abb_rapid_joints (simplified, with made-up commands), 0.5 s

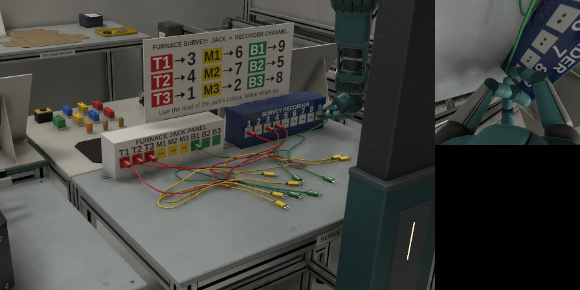R joints 53 34 58 3 -90 -54, 479 -381 60, 69 2 -72, 72 1 69, 21, tips 0 30 106, 10 6 152, -13 8 152. Torso joints 783. Base. Camera -834 1018 730, 75 -53 -39, -57 -82 3
MoveAbsJ [53.0,33.6,58.2,3.2,-89.7,-54.0], v10, fine, tool0;
g_MoveTo 21.1;
Set_thumb [0.0,29.6,105.9];
Set_index [10.4,6.0,151.9];
Set_middle [-13.0,7.5,152.4];
Set_torso [782.7];
Set_base [0.0,0.0,0.0];

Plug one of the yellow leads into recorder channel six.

MoveAbsJ [55.2,30.6,68.1,3.4,-96.7,-55.8], v80, fine, tool0;
g_MoveTo 21.7;
Set_thumb [0.0,29.6,106.7];
Set_index [12.6,7.2,152.9];
Set_middle [-11.1,6.4,152.4];
Set_base [-0.3,0.0,-0.1];
